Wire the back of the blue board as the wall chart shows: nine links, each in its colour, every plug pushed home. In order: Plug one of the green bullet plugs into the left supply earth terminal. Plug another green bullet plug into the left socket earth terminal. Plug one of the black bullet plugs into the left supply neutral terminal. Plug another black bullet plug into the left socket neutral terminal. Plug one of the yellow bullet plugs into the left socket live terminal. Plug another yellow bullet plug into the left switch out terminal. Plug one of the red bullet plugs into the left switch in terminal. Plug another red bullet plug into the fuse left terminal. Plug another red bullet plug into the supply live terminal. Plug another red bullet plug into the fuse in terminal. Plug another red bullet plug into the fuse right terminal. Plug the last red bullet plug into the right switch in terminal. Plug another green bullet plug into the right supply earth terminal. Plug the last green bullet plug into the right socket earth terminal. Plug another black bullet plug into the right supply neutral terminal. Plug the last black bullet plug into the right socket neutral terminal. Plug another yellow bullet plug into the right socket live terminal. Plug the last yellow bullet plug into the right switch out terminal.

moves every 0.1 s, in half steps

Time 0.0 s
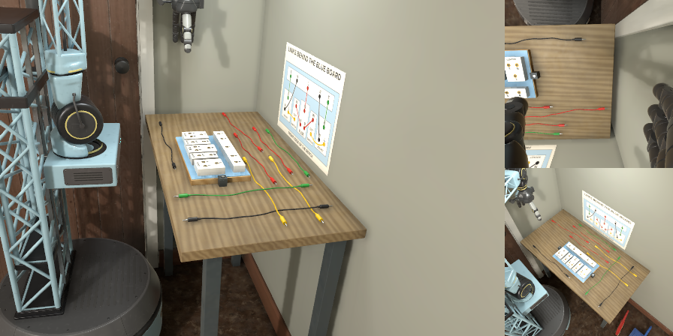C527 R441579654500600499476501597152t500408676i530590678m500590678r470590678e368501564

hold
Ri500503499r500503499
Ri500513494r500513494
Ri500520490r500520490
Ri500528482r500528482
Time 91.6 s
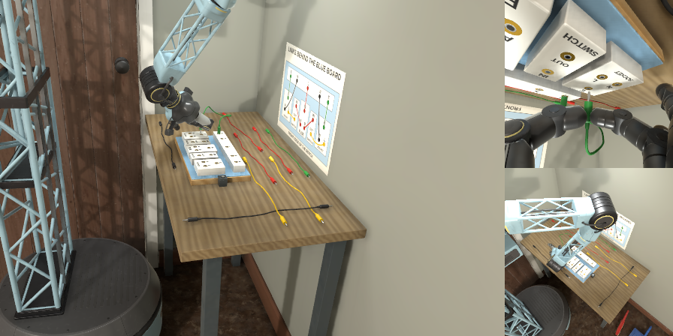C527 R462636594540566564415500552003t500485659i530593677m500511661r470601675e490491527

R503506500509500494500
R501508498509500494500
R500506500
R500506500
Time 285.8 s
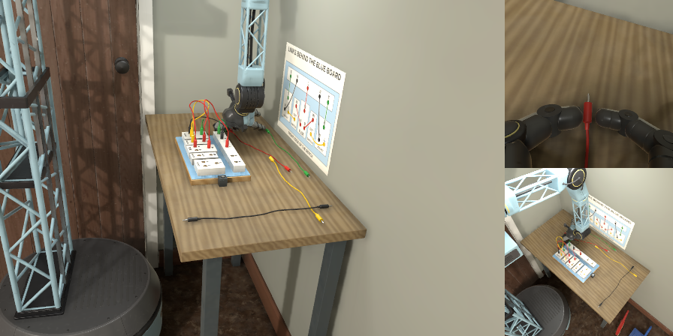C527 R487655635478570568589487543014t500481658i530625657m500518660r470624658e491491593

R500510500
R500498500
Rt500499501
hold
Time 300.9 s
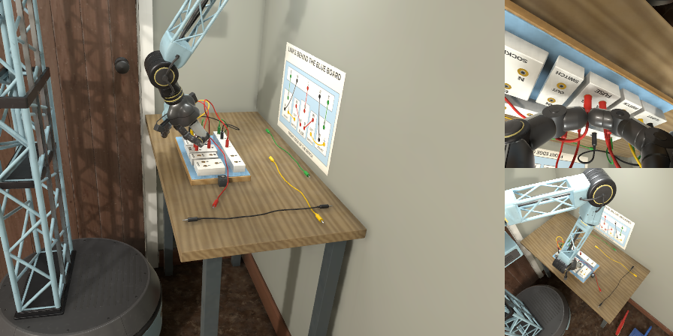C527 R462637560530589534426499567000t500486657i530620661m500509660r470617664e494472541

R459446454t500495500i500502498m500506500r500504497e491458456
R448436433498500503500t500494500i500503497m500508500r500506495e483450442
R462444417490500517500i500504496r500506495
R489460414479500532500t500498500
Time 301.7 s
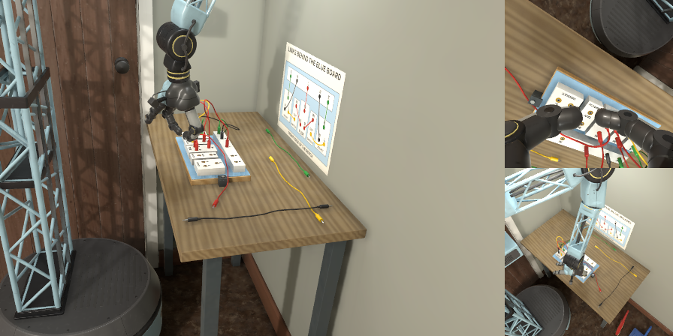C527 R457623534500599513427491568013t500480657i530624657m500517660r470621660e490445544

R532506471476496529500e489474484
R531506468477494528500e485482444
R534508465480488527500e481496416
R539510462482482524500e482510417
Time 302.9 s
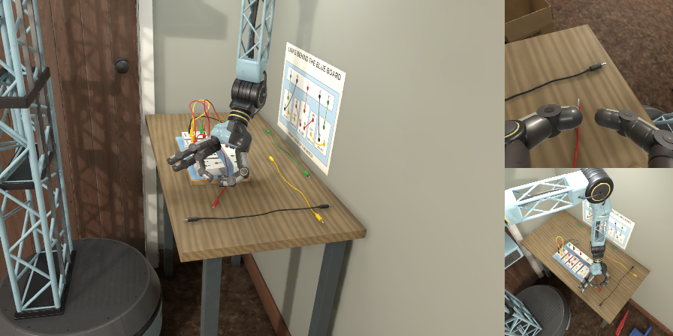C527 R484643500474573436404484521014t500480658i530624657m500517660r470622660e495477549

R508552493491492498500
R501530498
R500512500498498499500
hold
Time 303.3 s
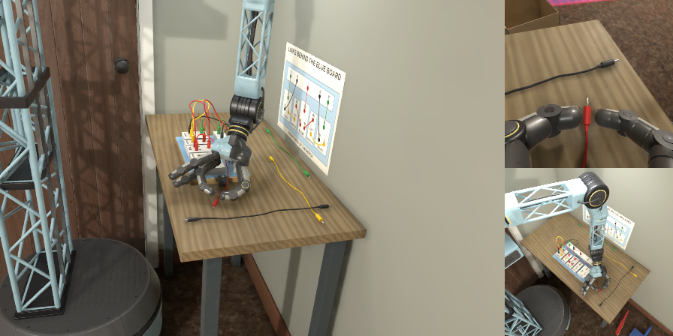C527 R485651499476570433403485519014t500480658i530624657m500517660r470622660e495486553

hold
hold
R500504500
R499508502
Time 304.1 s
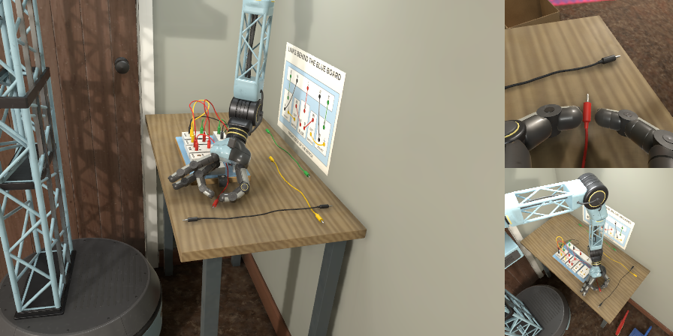C527 R484653500477570432403485518014t500480658i530624657m500517660r470622660e495489554

R500510500501500498500
R500510500
R500510500
R500510500
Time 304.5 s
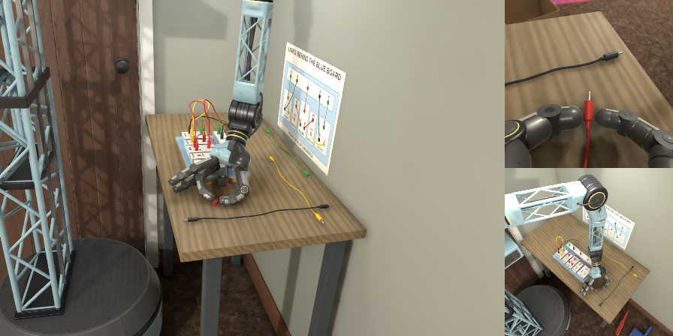C527 R485655499477570433403486518013t500481657i530624657m500517660r470622660e495490554

R499498502r500502498
Rr500503498
Rr500505495
Rr500504497
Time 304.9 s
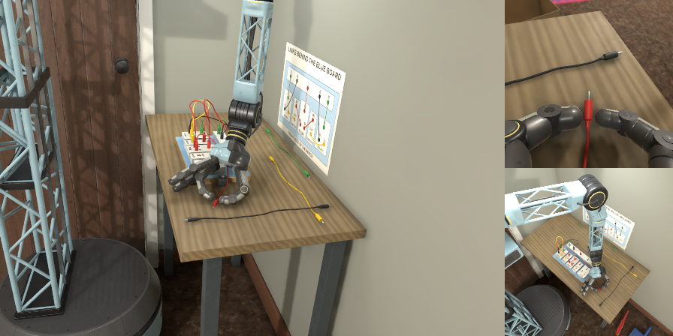C527 R484655500477570433403486518013t500481658i530624657m500517660r470623658e495490554

hold
hold
Rt500504500m500497500
R500502500t500505500m500495500
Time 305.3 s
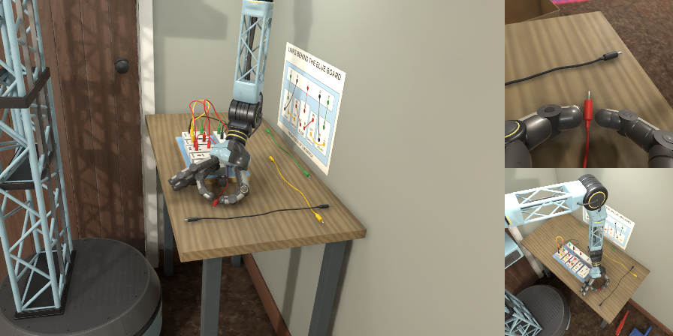C527 R484655500477570433403486518013t500481658i530624657m500517660r470625657e495490554

Rt500505500
Rt500504500m500495500
Rt500504500m500495500
Rt500499500m500499500
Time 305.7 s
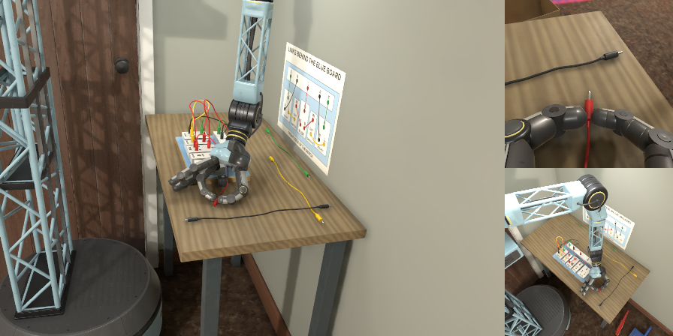C527 R485655500477570433403486518004t500486658i530624657m500512661r470624658e495490554

Rt500504497i500497503m500491495r500499501
Rt500509493i500494505m500483488r500495504
Rt500514491i500493506m500477484r500491507
Rt500511493i500492506m500482488r500491507
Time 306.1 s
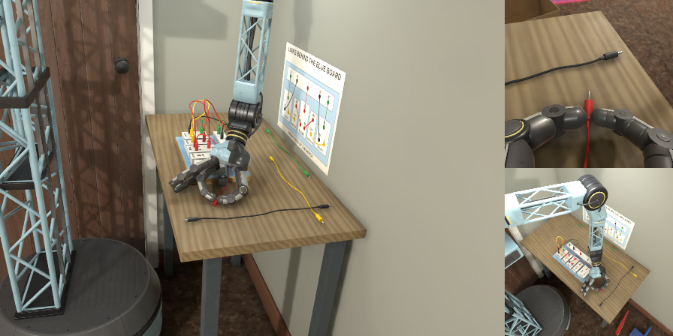C527 R484655500477570433403486518003t500485658i530620661m500512660r470620661e495490554

Rt500508495i500492506m500486491r500492506
Rt500509494i500492506m500484490r500492506
Rt500511493i500492505m500482488
Rt500512492i500492505m500479486r500492506
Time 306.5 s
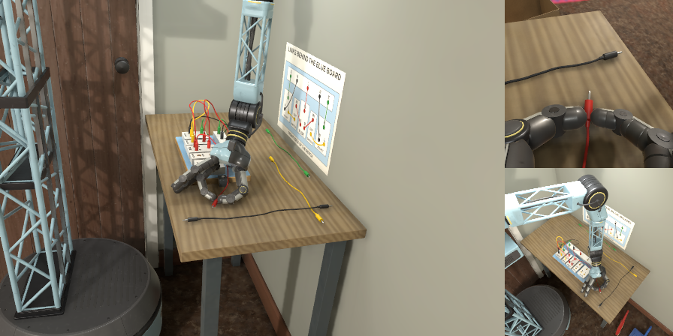C527 R484655500477570433403485518003t500485658i530610668m500512660r470617663e495490554

R501498498t500514490i500492505m500477484
R501494498i500492505r500492506
R500486500t500515490i500492504m500476484r500492505
R501476506i500493503r500492505
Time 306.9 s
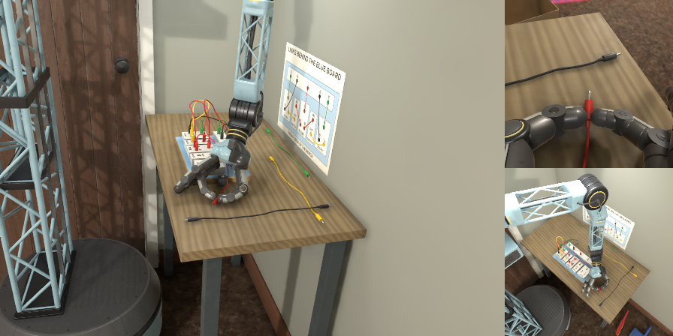C527 R484653500477571433403485518003t500485658i530601674m500512660r470611668e495489554

R503468510t500514491i500495502m500478485r500492505
R504464515t500511493i500494503m500483489r500492505
R502470514t500507496i500494503m500488493r500492505
R501486508i500497502r500494503
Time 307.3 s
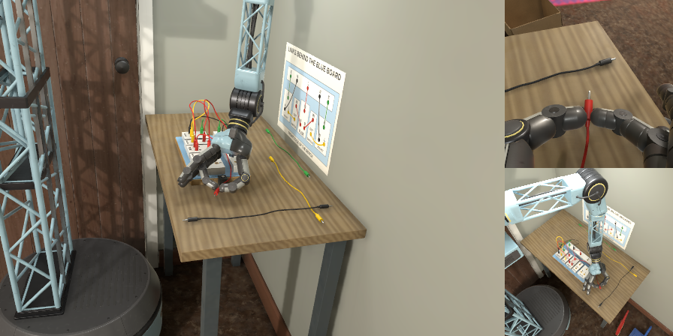C527 R485647502478571433403486518003t500485658i530595676m500512660r470603673e495482557

hold
Ri500501499
Ri500501499r500498501
R499494502
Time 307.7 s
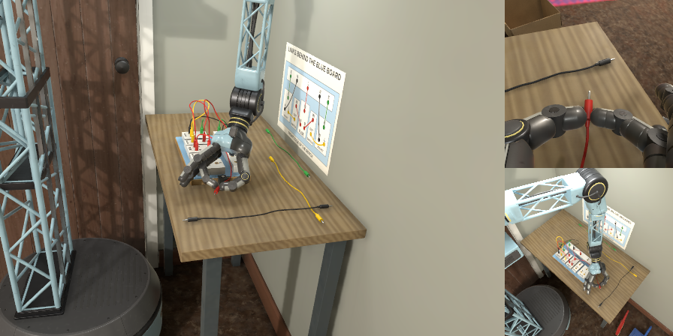C527 R485646503477570433403486518003t500485658i530593677m500512660r470598675e496482557

R497478510510494497500
R496462519521486496500e499430502
R492452527528480496500t500508495i500501500m500487492e496412499
R492448531530478497500e493410510
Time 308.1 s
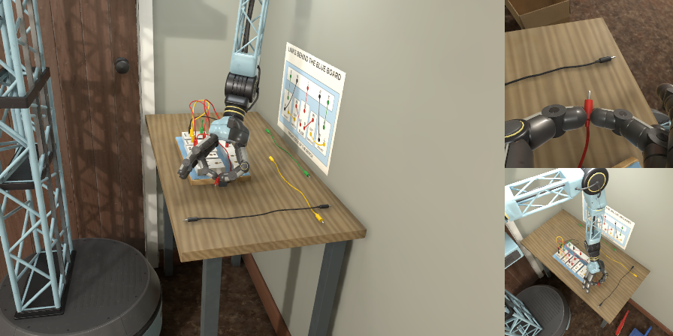C527 R484640506485579440401487507003t500485658i530594677m500512660r470596676e495469557

R492448534531478498500t500510494m500484490e490410517
R490450537536478499500t500512493m500482489e485412484
R487456540542476501500t500513492m500479487e478410423
R490458537545476504500t500515491m500477485e470414390
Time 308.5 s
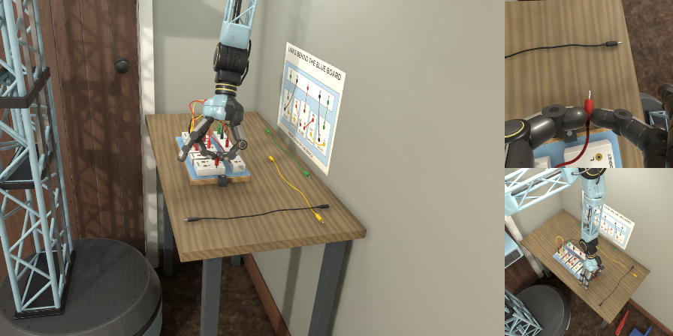C527 R483630514494590457401488489003t500485658i530595677m500512660r470596676e492450553

R492464541554480505500t500515490m500476484e463426380
R492470551564488508500m500476483
R490476553570496510500
R492482554573502510500t500516489
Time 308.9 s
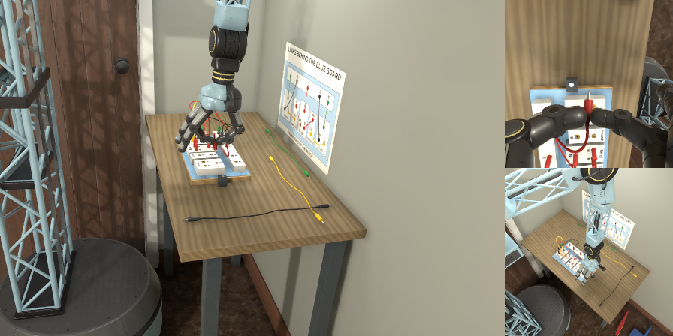C527 R480622527491600502404492473003t500485659i530595677m500511661r470596676e484437530

R492490554574504511500e468524386
R490500563576504512500e474558388
R490508573578504513500
R489522574572504511500
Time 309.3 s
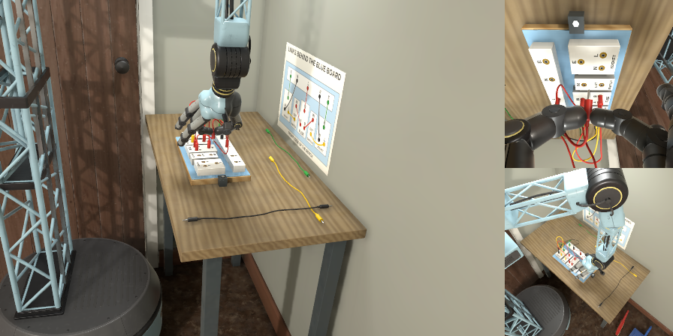C527 R478621540484587546404497473003t500485659i530595677m500511660r470596676e480447509

R492552564555506506500e499634442
R494576548536506502500e506632472
R498570529519504502500e506602489
R501550508e500562493
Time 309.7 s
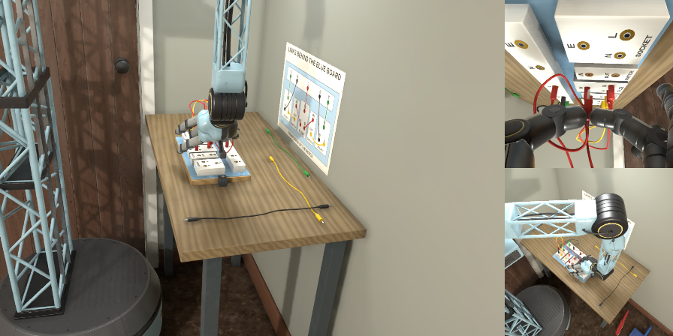C527 R475631553481565573403501475003t500485659i530595677m500511660r470596676e481472503

R503526500e498528493
R500510500500502497500t500512492i500498500m500481488r500499500e498508496
Rt500509494i500497501m500487492r500497501
Rt500508495m500489494
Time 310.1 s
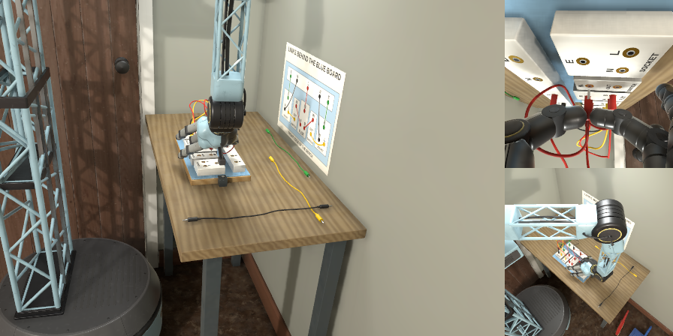C527 R475636554482564575403502476003t500485659i530593677m500511660r470595676e480475502

Ri500501500
Rm500489493
R501502498502502501500
R500506497505502506500
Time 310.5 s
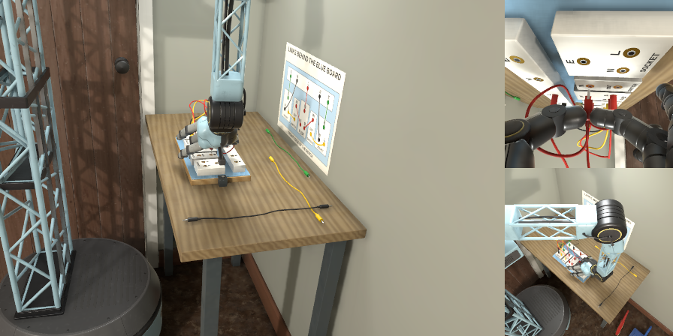C527 R476636554483564575403502476003t500485659i530594677m500511661r470594677e480476502

R500508497505502506500
R500506500503502502500
R502506501
R500508500
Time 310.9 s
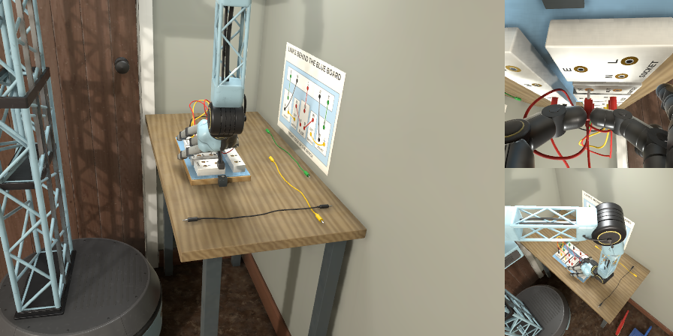C527 R476638553482561577403499478003t500485659i530594677m500511660r470594677e480479502

R500510500
R500512500t500509494i500501499m500486492r500501499
R500510500t500511493m500484490
R500510500t500512492m500481489
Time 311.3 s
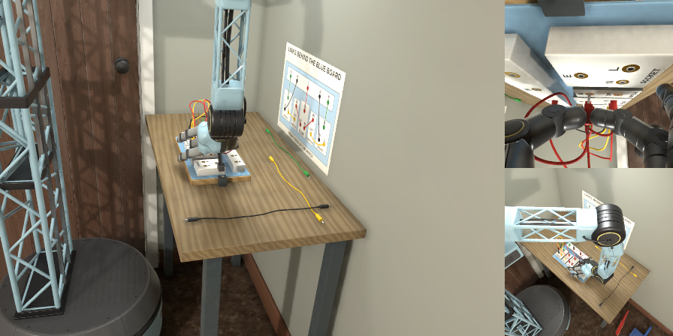C527 R476639553482561577403499478003t500485659i530594676m500512660r470594676e480480502

R500508500t500514491m500479487
Rt500515490m500477485
Rt500516489m500476484
hold
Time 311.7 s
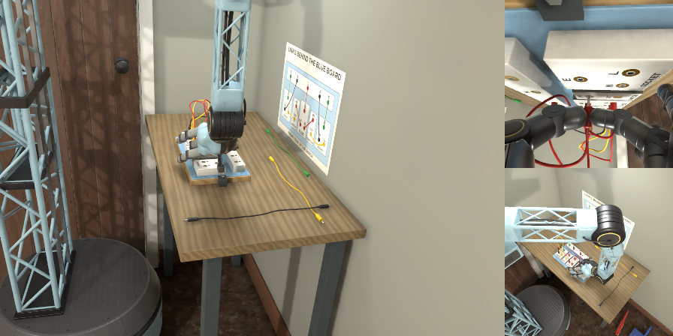C527 R476640553482561577403499478003t500485659i530595676m500511660r470595676e480481502

hold
R500504500500498497500
R500508500500496493500
R500510500499496494500
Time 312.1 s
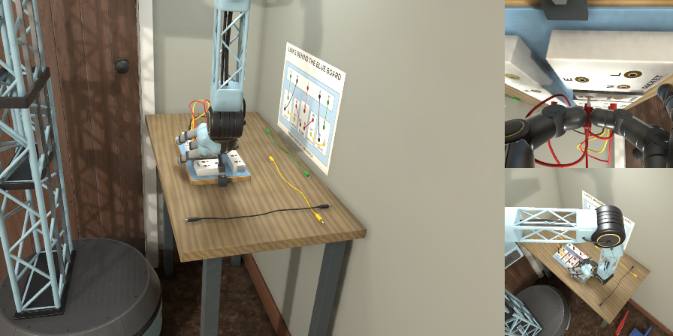C527 R476640553483562577403502476003t500485659i530595676m500512660r470595676e480481501

hold
R500506500500498500500
hold
hold
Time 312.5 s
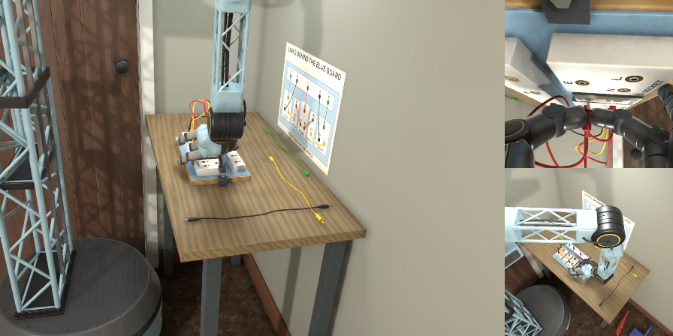C527 R476641553482562577403503475003t500485659i530595676m500511660r470595676e480482501

R500502500t500511493m500483490
R500500500t500503498m500495497
Rt500499500m500501500
R500500500496500499500
